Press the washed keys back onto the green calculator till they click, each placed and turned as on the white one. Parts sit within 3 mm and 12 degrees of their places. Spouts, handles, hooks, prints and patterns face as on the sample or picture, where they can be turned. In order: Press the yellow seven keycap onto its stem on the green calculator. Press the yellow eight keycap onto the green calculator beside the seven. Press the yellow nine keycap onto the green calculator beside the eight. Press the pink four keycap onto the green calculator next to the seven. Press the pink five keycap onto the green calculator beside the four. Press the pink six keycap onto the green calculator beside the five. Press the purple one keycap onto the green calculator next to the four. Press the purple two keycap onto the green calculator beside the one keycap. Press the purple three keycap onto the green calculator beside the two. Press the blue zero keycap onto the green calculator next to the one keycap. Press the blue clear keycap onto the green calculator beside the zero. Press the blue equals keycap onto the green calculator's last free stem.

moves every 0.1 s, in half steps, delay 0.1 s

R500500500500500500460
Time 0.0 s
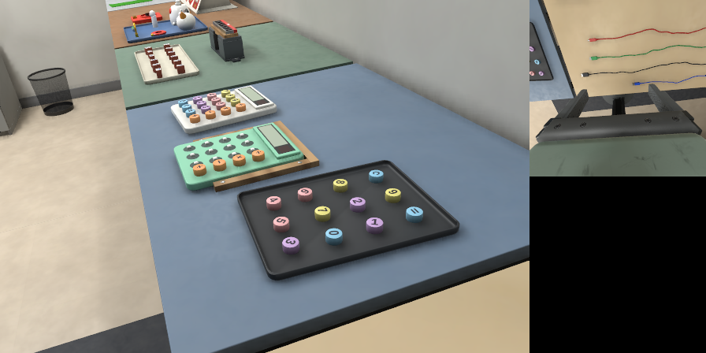C530 R533517271500600500531500405110e450427256

R499502508500498500460
R496508518500496498460
R492522541502494496460
R485536567503488494465
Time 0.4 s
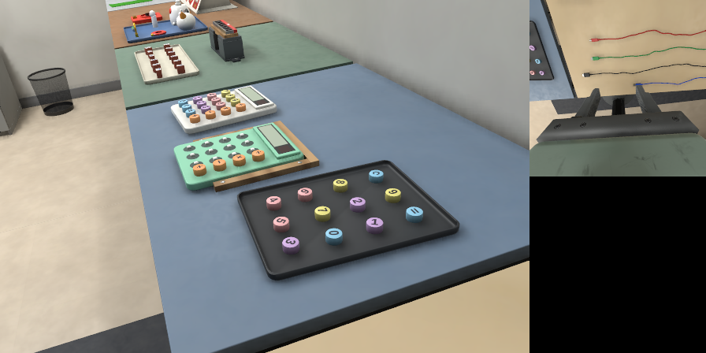C530 R533519274501600500533500406050e450427256

R481548585503484492500
R481554589503484490500
R481556589505486490500
R481556589505484492500
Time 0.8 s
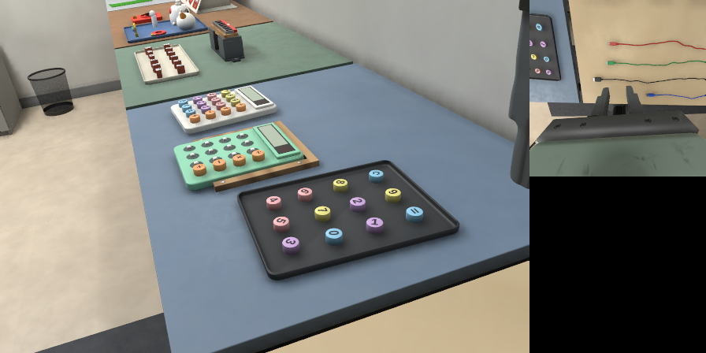C530 R530528290506600502542500409030e451428260

R481556589505484492500
R483556589505484492500
R481556589505484492500
R481558589507484493500
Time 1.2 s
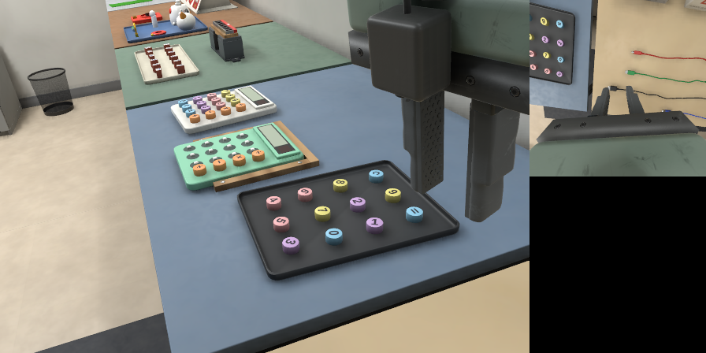C530 R525541309511599507553500415030e455430268

R481558587507484493500
R481556587507486493500
R481556589507486493500
R481556589507484493500
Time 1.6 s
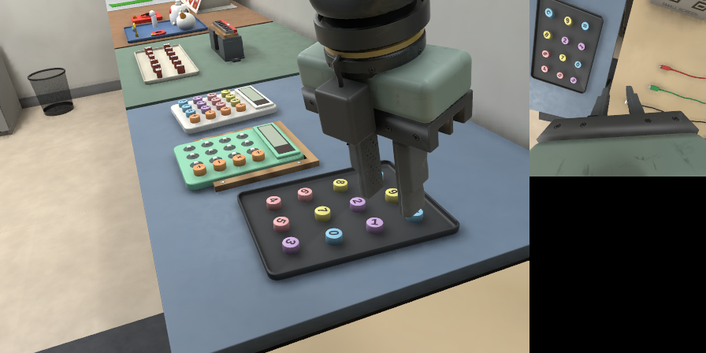C530 R521554329516598513562500422030e460435279

R483556589507484493500
R481556589507484495500
R481556589507484495500
R483556589507484493500
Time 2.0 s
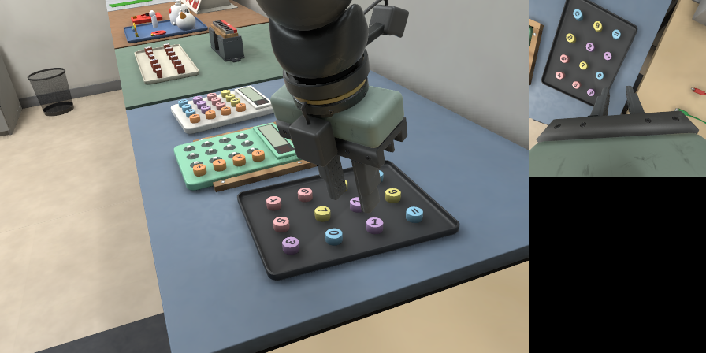C530 R517568352519596520573500431030e465444292

R481556587507484493500
R482552583509484495500
R485544571506488497500
R491534551504492496500
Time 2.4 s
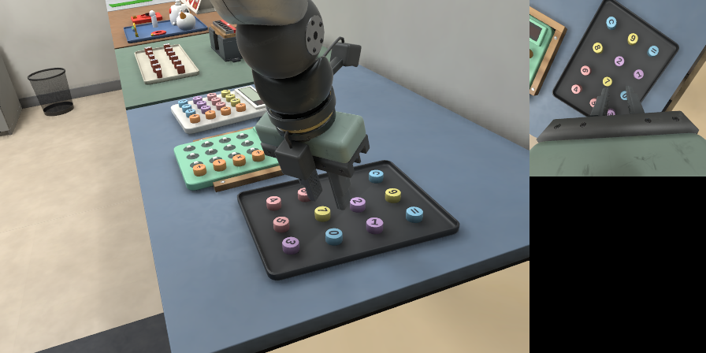C530 R513579369520594526580500440030e467454306

R495522530504494498500
R499510512
R500504502
hold
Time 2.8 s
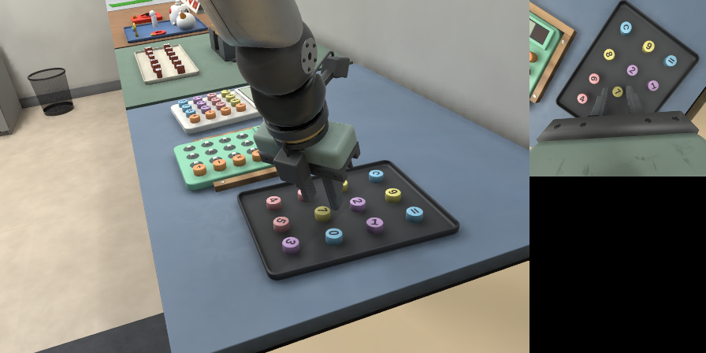C530 R512585376520593530582500443030e468460311

hold
hold
R500502500
R500514500500500498500
R500526498
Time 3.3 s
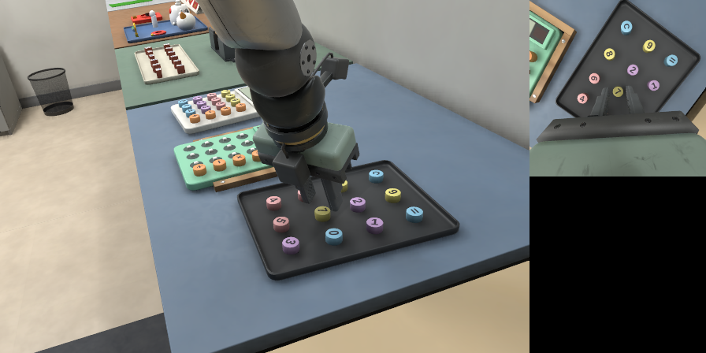C530 R512585376520593530582500443030e469460311

R498524498
R500512500
hold
hold
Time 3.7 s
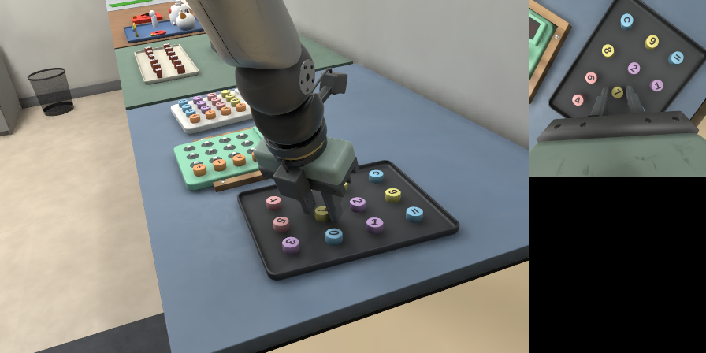C530 R511589376521593530582500443030e469463313

R500500500500500500470
hold
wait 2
R500498500
R500482500
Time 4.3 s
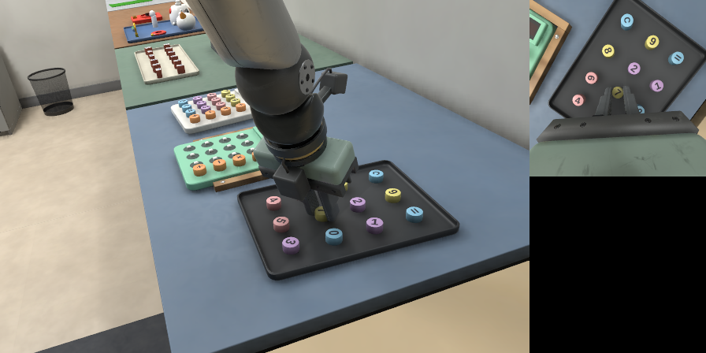C530 R511589376521593530582500443019e469463313

R498462502
R490450517
R482450538498498500500
R472464561498496500500
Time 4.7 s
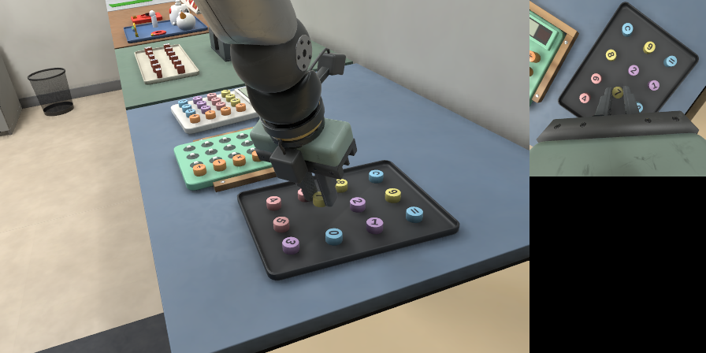C530 R510582378521593530582500443019e466459311

R464482581500494500500
R459494588500494500500
R459498588500494500500
R459500588502494500500
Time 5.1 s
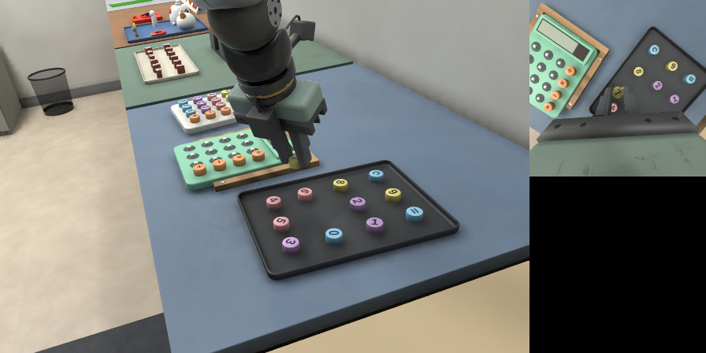C530 R503577394519594530585499447019e460462317

R459502590502494500500
R457502590500494500500
R459504588500494500500
R459510588502494498500
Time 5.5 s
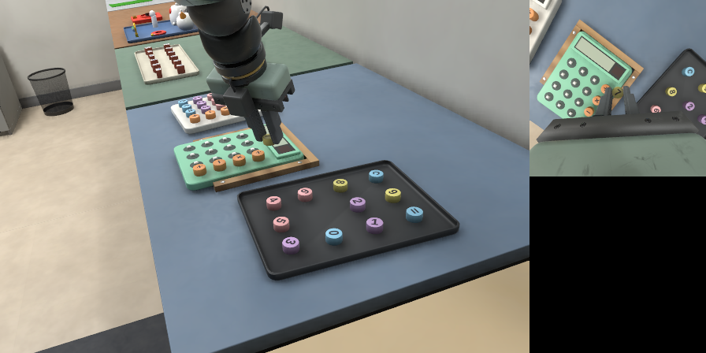C530 R495577411518594530587500450019e455472326

R459514586502494498500
R462516579500496500500
R469516567500496500500
R481510544502496500500
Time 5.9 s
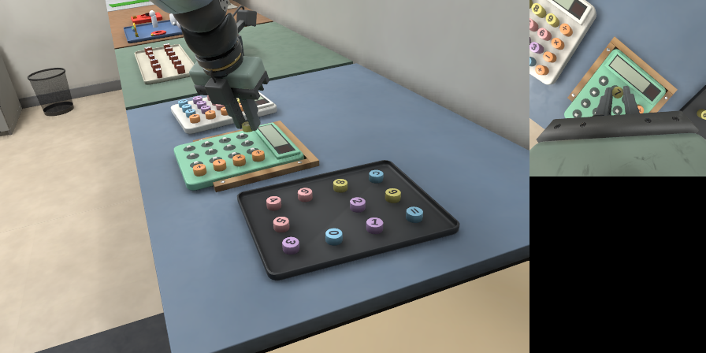C530 R485580433517594531589499454019e451489335

R490504521
R497500508
hold
hold
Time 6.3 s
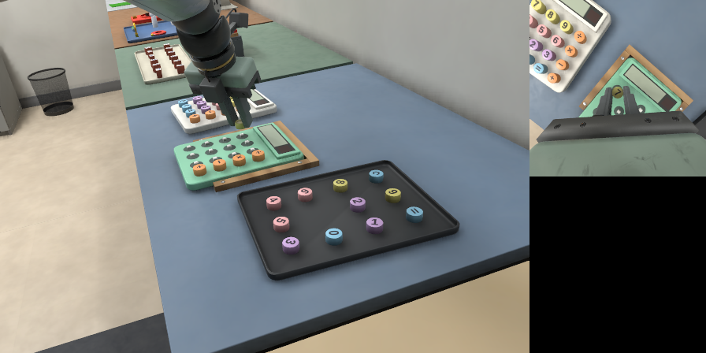C530 R482581439516593532590499455019e450497338

hold
R500510502
R500518502
R500520502
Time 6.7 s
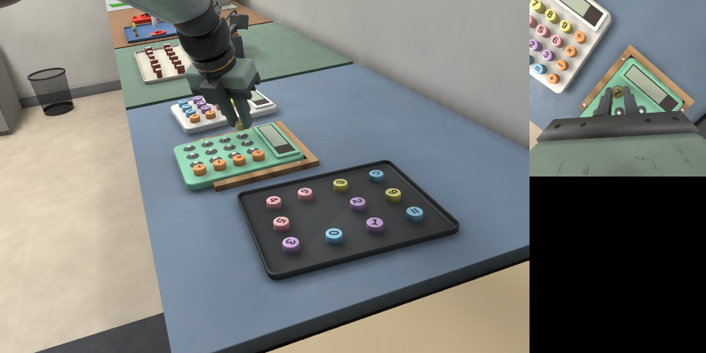C530 R482583439516593532589500455019e450498338

R500516500
R500516498
R500520496498500502500
R500526496
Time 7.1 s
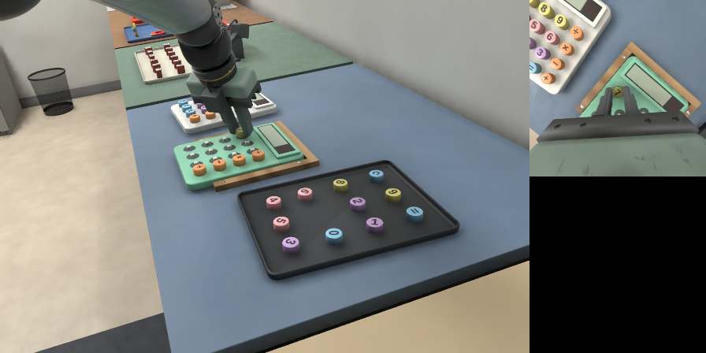C530 R482586439516593532590500455019e450500338

R501534494
R499536494
R501536494494500501500
hold
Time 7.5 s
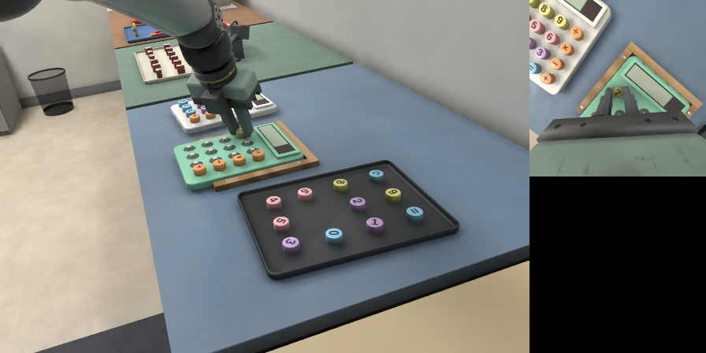C530 R482586439516593533590500455019e450500338

hold
R500520496496500500500
R502508500498500500500
R502504500500500500500
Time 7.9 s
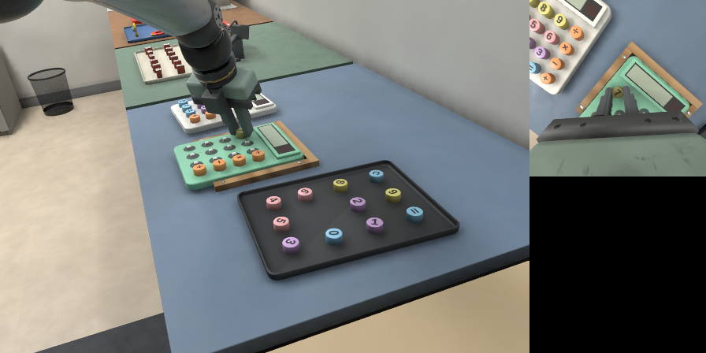C530 R482586440516593532590500456019e450501339

R502502500500500500510
R502500500500500500507
R500496500
R500484500
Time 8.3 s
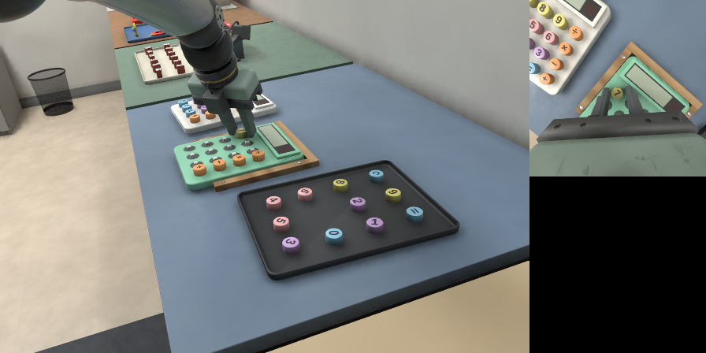C530 R482586440516593533590500456029e450500338

R502474498
R514464485498508500500
R527464467498514500500
R544474446498522502504e500442484
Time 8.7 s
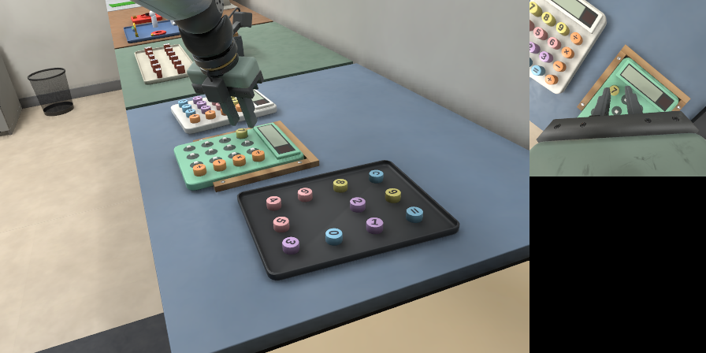C530 R484580437517593531588500452026e450496337

R557486429496530504500
R562496424496532504500
R566500420496532504500
R564502422496532504500
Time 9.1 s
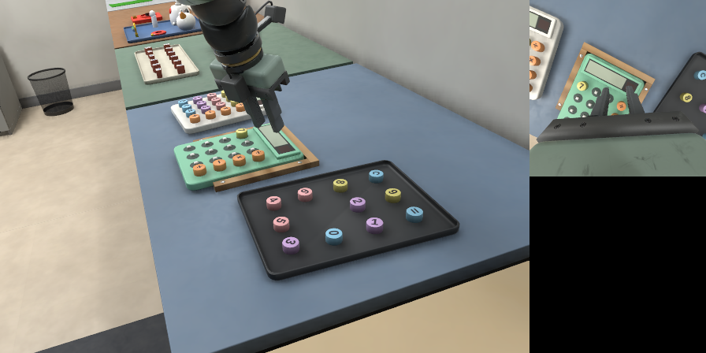C530 R497577422521594525575500434030e451484333

R564506422496532504500
R562516422496532504500
R564522422496532504500
R557526431496528504500
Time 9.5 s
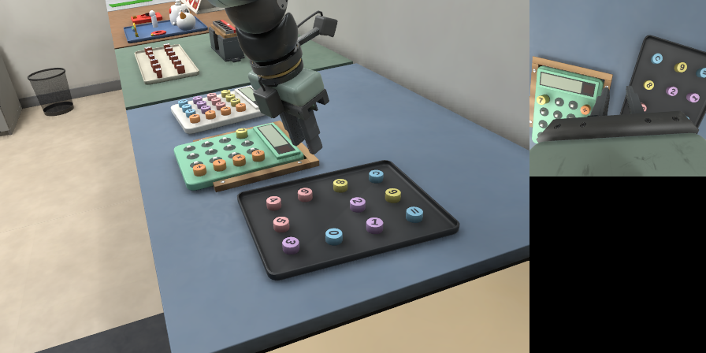C530 R511580404524596516556500417030e456477329

R548524442498524504500
R530518461498516504500
R516508481500508502500
R505504494
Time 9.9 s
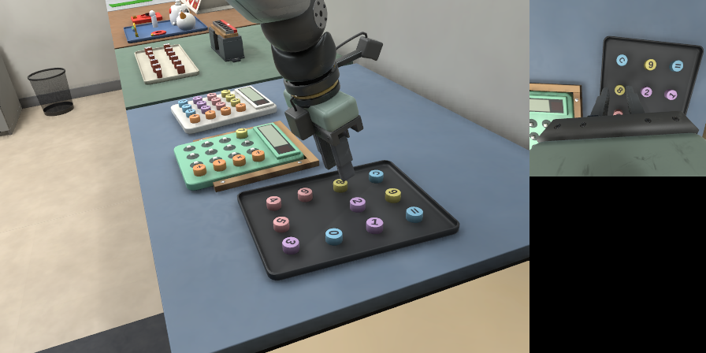C530 R520584393523597511544500410030e460477327

hold
R500500500
R500500500
R500502500
R498516500
R496530500498498500500
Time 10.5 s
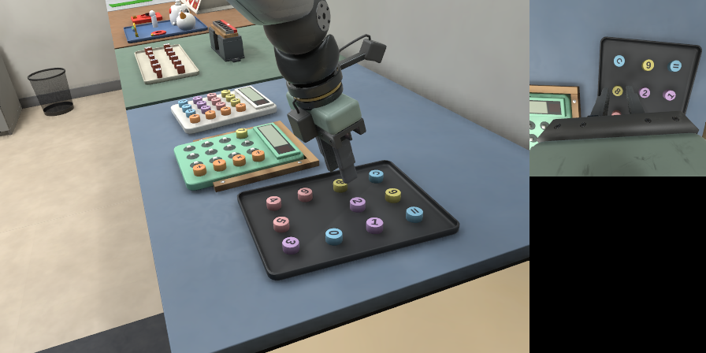C530 R520585393523597511543500409030e461477327

R498526500
R500512500
hold
R500502500
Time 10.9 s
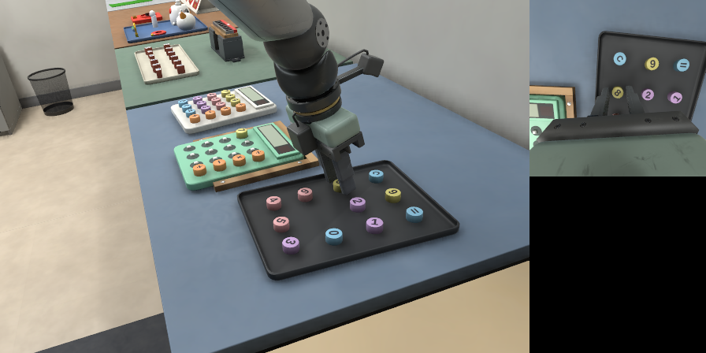C530 R520589392523597511543499410030e461480328

R498502500500500500470
hold
hold
hold
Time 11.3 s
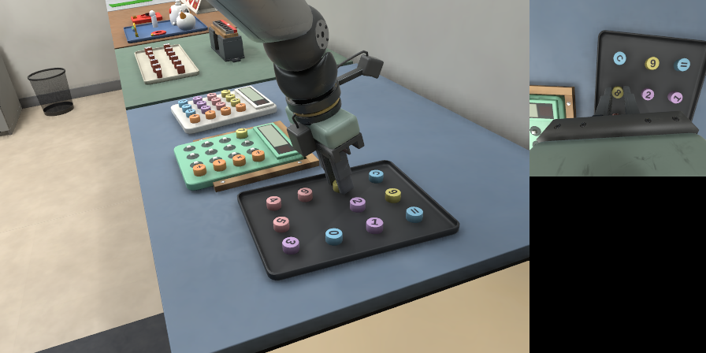C530 R520590392523597511543499410020e461480328

R500488500
R500470500
R493454507500496500500
R482448520500490500500
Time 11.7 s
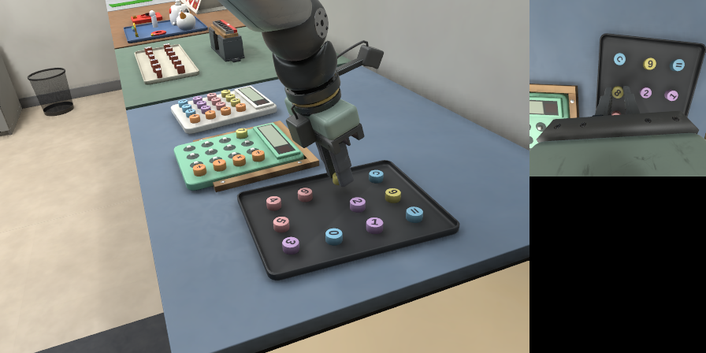C530 R520586392523597511543500410020e461478327

R468456537500484500500
R453474552500476500500
R443490563500470500500
R439498566500468500500
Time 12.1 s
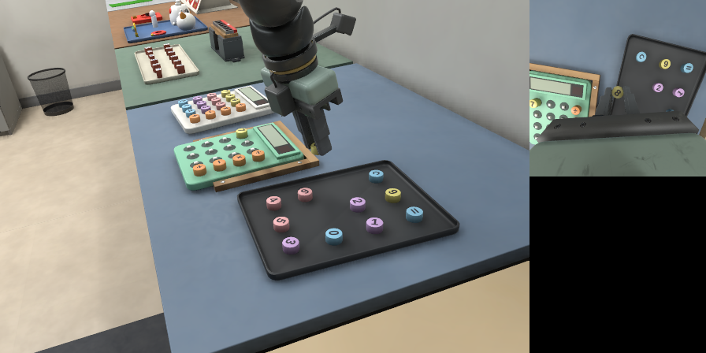C530 R511577402521597514557500418020e458475326

R441502564500468500500
R441502566502468500500
R441506566500468500500
R441512564500468500500
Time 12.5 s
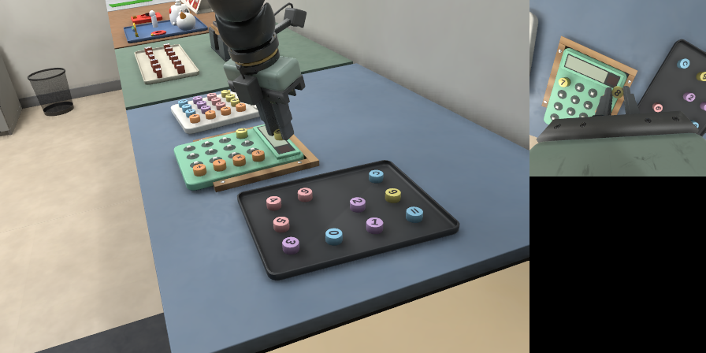C530 R499577415518597519573500432020e455480330

R444518561502470500500
R450516553502474500500
R464514541500480500500
R479508524500488500500
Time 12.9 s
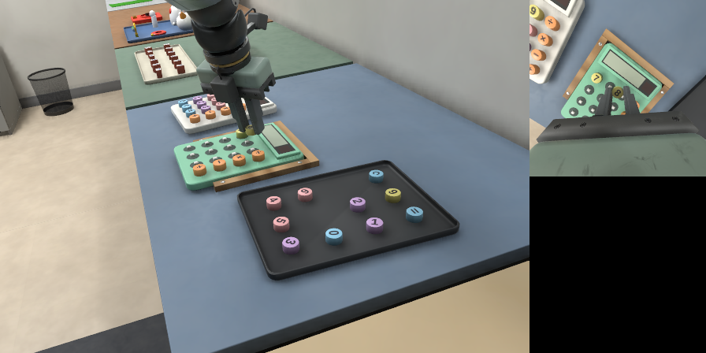C530 R486581429513597522588500452020e453491335

R491504509
hold
hold
hold
R502510500
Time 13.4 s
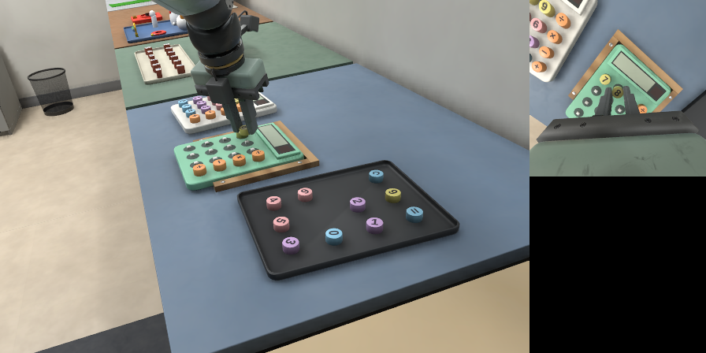C530 R484582431512597523589500455020e453494336

R502518500
R500520500
R500516500
R500516500500500502500
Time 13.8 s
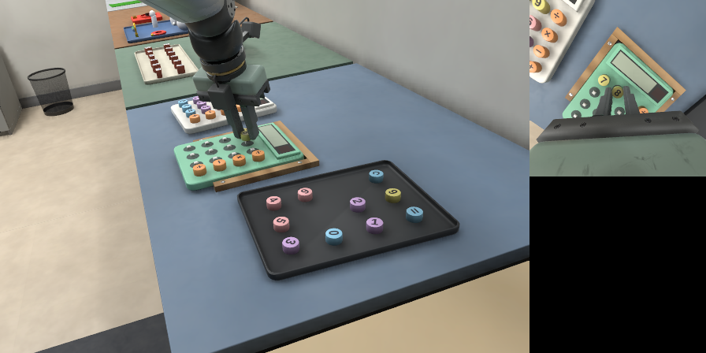C530 R484584431512597523589500455020e453496337

R498518498498500502500
R498524496
R499530494496500502500
R499532494
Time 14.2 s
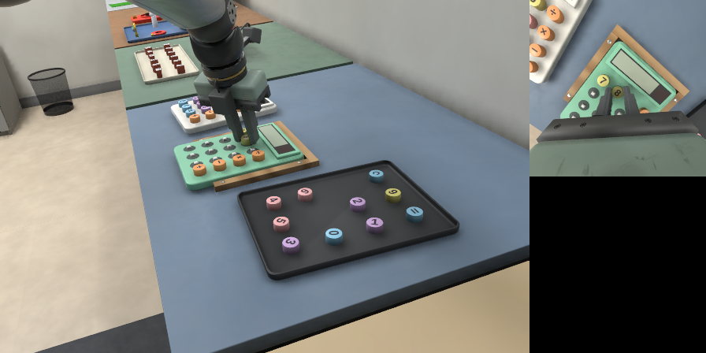C530 R484586431512597523589500455020e453498337

R499532494
hold
hold
R500518498498500500500
R500508500500500500500
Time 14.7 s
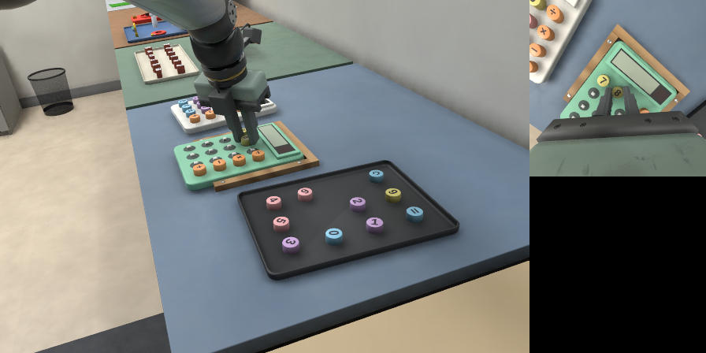C530 R484587431511597523589500455020e453498337

R500502500
R500500500500500500510
R500500500500500500506
hold
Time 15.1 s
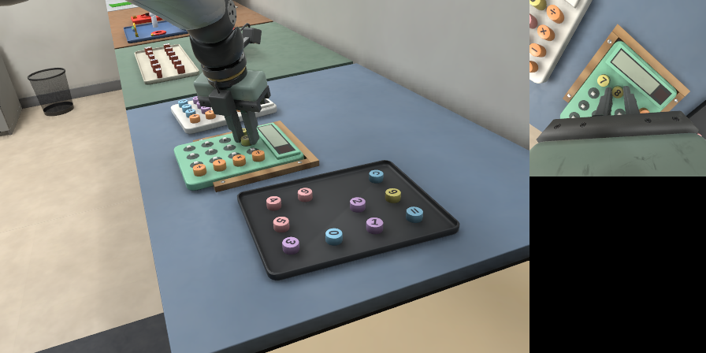C530 R484586431512597523589500455029e453497337

hold
R500498500
R500486500
R502472498
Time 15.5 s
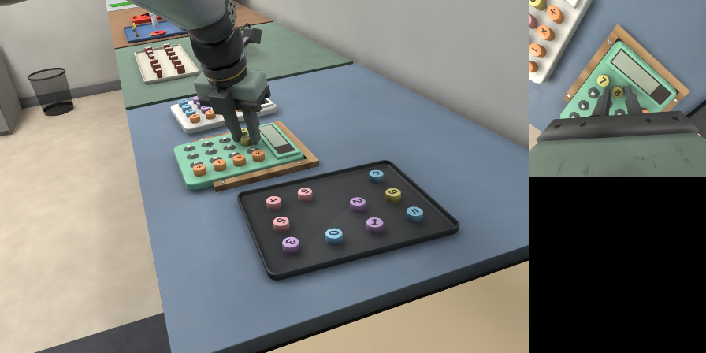C530 R484586431511597523589500455026e453497337

R515462487
R531464471498498500504
R551474453496498502500
R566486440496498504500
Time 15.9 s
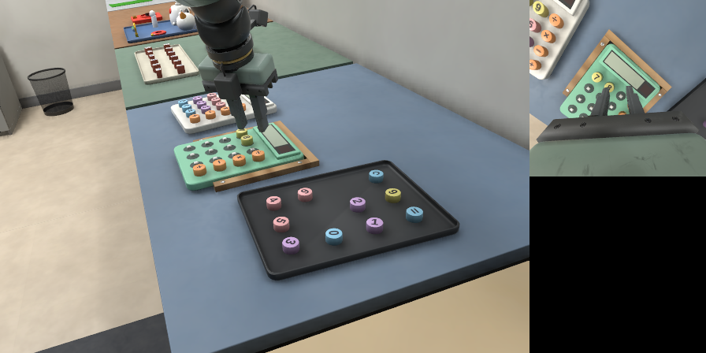C530 R489578427511597522590500456030e455490335

R575496433496498502500
R575500431496496502500
R573500433
R575500433496498502500
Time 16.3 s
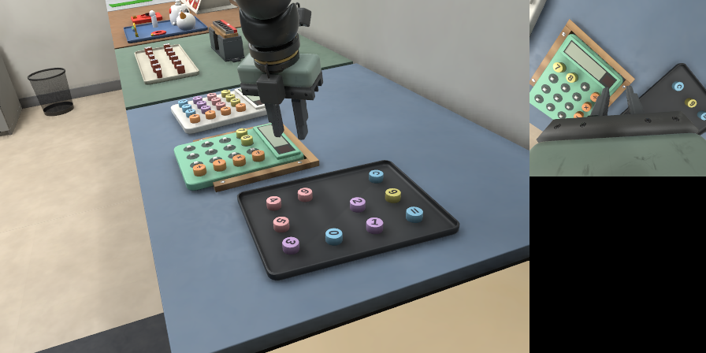C530 R505578412509598520591500458030e464482328

R573502431496498502500
R573508431496498502500e539488472
R573516433496498502500
R571522435496498502500
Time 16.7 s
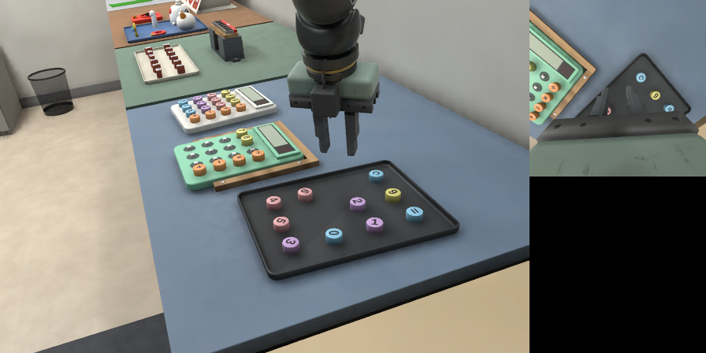C530 R520578399508598518591500459030e474477320

R566526438496498502500
R555524449496498502500
R535518469498498502500
R518510484
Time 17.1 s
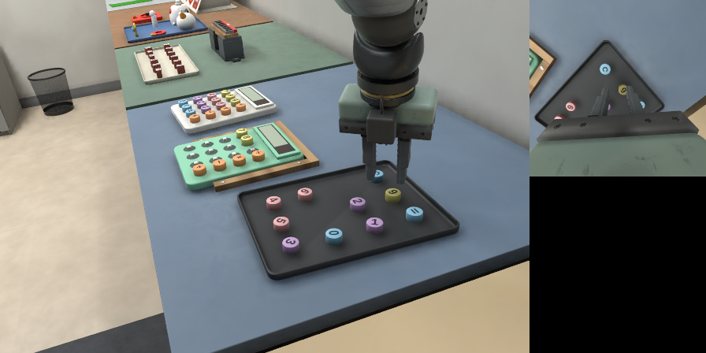C530 R535584385506599514592500461030e483479315

hold
hold
hold
R500514500492500501500
